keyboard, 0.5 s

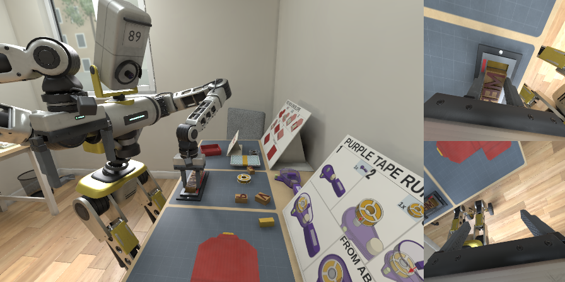R -270 175 367, 0 100 0, -40 0 -91, 110. L -95 405 658, 0 100 0, -99 0 13, 41. Base. Camera 437, -1 33 94, 100 4 0

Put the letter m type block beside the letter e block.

L> z17
